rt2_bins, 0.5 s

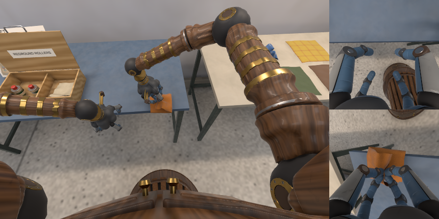R 624 6 63, -1 -35 -94, 71 65 -25, 3, tips 0 -12 175, 13 1 174, 2 11 173, -11 -3 173. L 499 276 59, 34 0 -94, 66 -71 24, 90, tips 0 55 179, 55 0 179, 0 -55 179, -55 0 179. Base. Camera 105 -2 793, 51 -4 -86, -7 -100 0

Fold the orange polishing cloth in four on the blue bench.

0 128 147 108 106 128 127 255 128 128 128 128 128 128 128 128 128 128 128 128 128 128 128 128 128 128 138 128 128 128 128 128 128 128 128 128 128 128 128 128 128 128
